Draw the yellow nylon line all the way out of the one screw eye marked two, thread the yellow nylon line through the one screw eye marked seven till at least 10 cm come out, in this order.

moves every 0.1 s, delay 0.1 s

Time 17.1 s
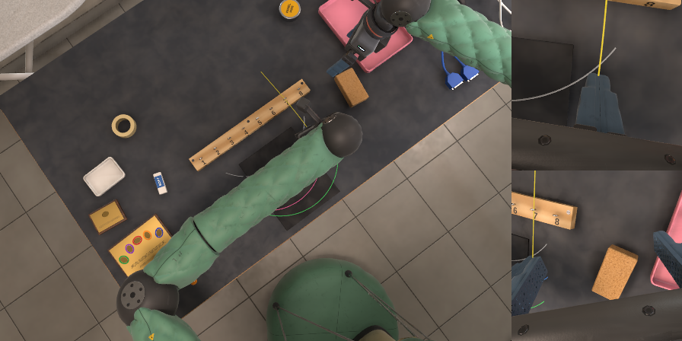C584 R550725345465593493547524585110e680699294 L533750306484595527586501551000e448699207

L485499517503500502500
L490499512503501502500
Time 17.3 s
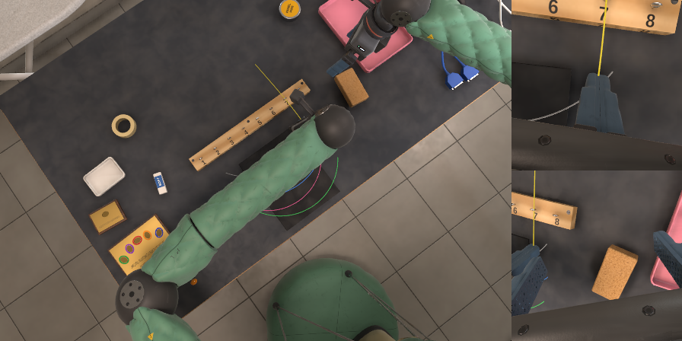C584 R550725345465593493547524585110e680699294 L529750312483594528586501551000e448697208

L494499507
L498498502501500500500
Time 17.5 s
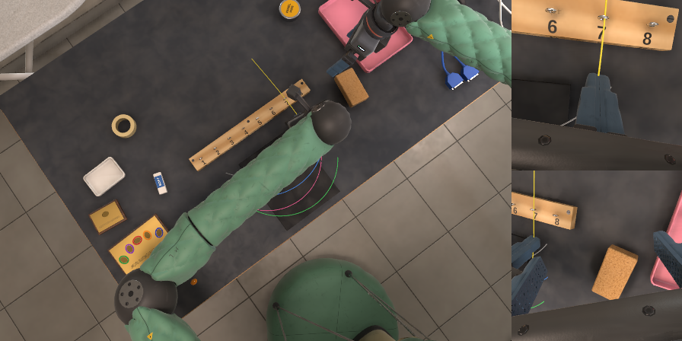C584 R550725345465593493547524585110e680699294 L527751314482594530587501550000e448696208

hold
hold
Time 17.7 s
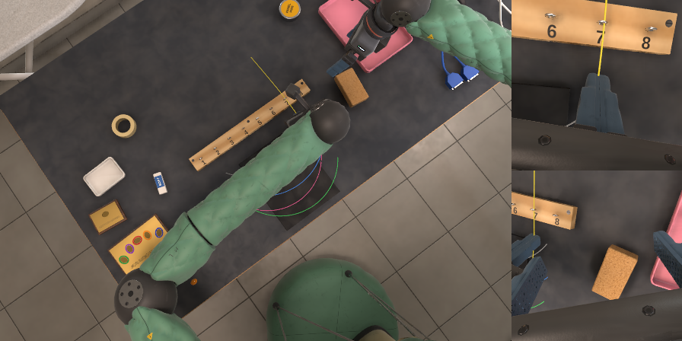C584 R550725345465593493547524585110e680699294 L527750314482594530586500550000e448696208

hold
L500498499500500500525
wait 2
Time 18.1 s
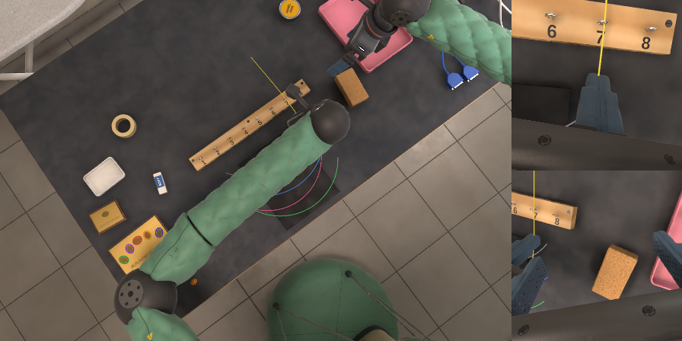C584 R550725345465593493547524585110e680699294 L527750314482594530586500550000e448696208

hold
hold
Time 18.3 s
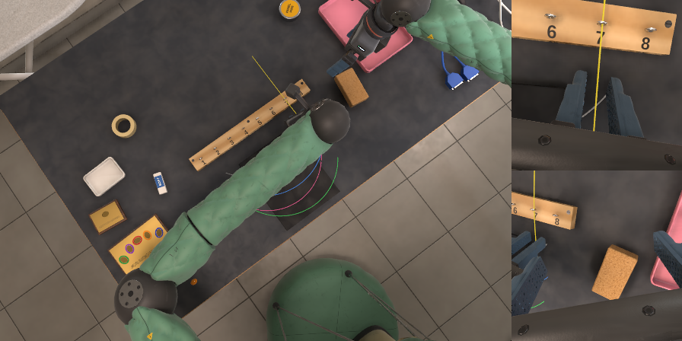C584 R550725345465593493547524585110e680699294 L527750314482594530586500550025e448696208

hold
R501497499 L500496497
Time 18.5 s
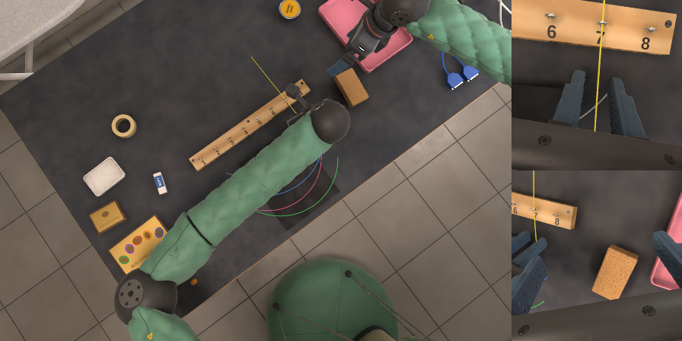C584 R550725345465593493547524585110e680699294 L527750314482594530586500550025e448696208

R502494499 L501491496
R503489499 L503481493501500500509
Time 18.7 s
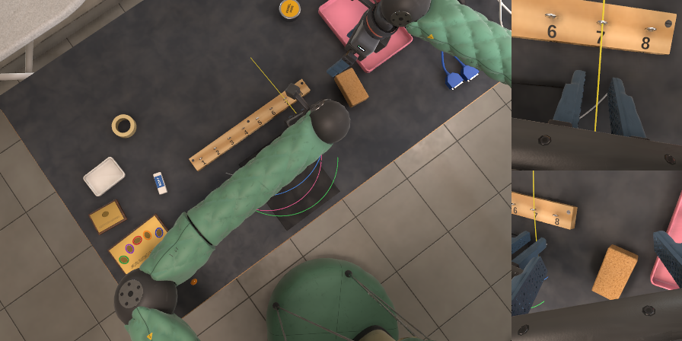C584 R550725345465593493547524585110e680699294 L527750314482594530586500550025e448696208

R505484499 L505471490
R507479500 L507463488500500500509
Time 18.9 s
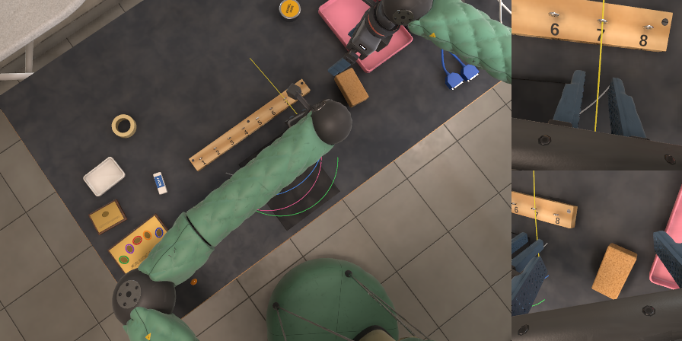C584 R551723345465593493547524585110e681698294 L528747313482594531587500550033e447695208

R509475500e501494503 L508458486
R509475501e501494503 L509458485500500500506
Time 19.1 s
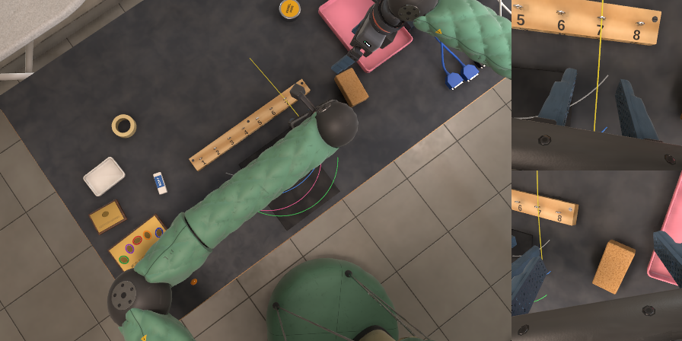C584 R552719345465593493547524585110e682695295 L529739310482593531587500550042e446692208

R508479500e500496502 L508461487
R507482500 L506468489
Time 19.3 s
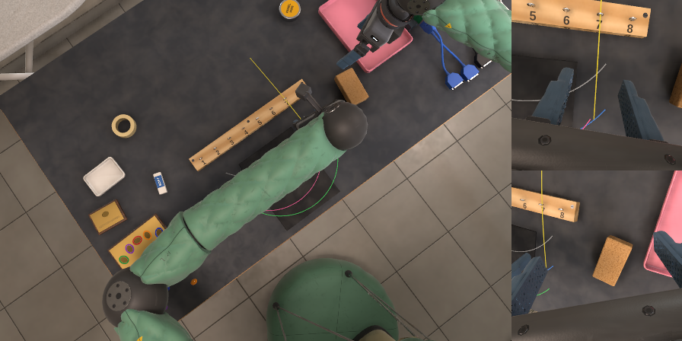C584 R554714345465593493547524585110e683693295 L531730307482593531587500550048e444689209

R504488500 L503479492
R502493499 L502488495
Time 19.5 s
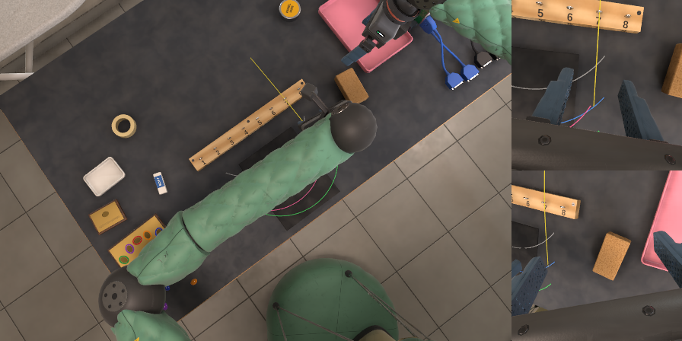C584 R556710346465593493547524585110e684691295 L532723305482593531587500550048e444686210

hold
L500498498500500500503
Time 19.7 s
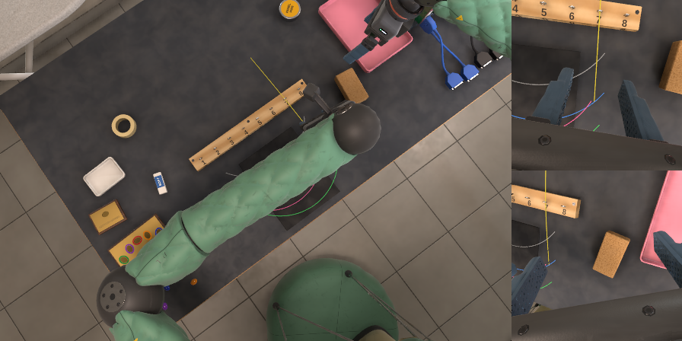C584 R556709346465593493547524585110e684690296 L533720304482593531587500550048e444685211

L500498498
hold
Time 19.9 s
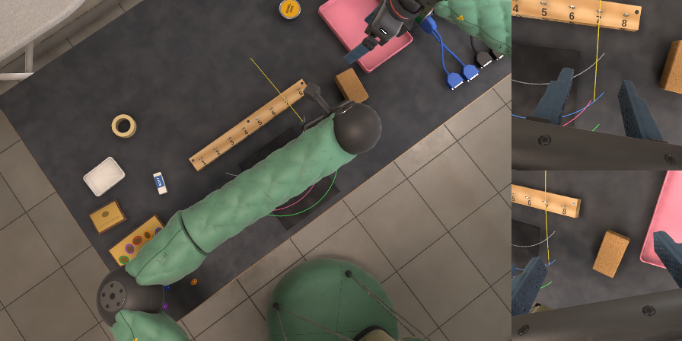C584 R556709346465593493547524585110e684690296 L533720304482593531587500550049e444685210

hold
L500499499
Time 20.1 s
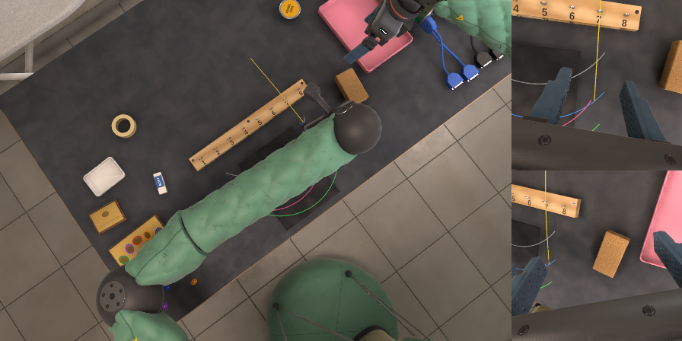C584 R556709346465593493547524585110e684690296 L533720304482593531587500550051e444685210

hold
hold
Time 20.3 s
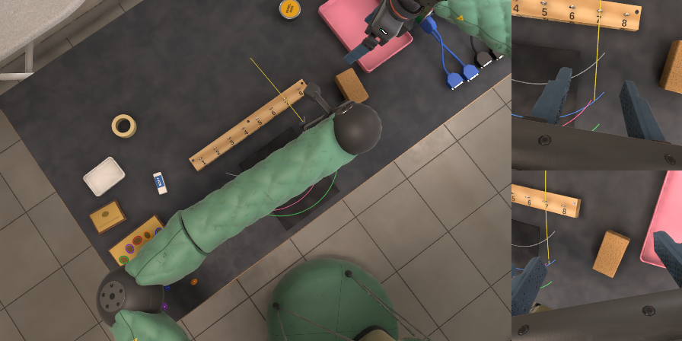C584 R556709346465593493547524585110e684690296 L533720304482593531587500550051e444685211

hold
hold
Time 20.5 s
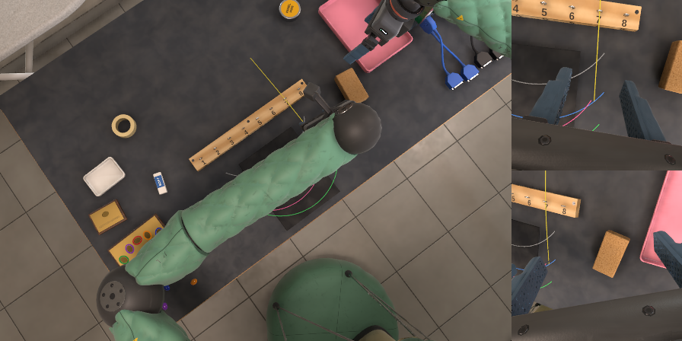C584 R556709346465593493547524585110e684690296 L533720304482593531587500550051e444685211

hold
hold
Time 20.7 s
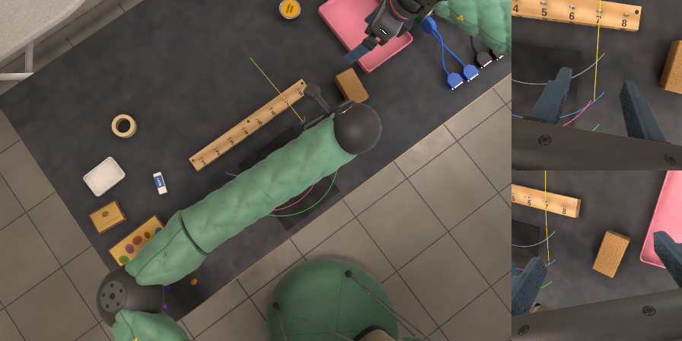C584 R556709346465593493547524585110e684690296 L533720304482593531587500550051e444685211

done
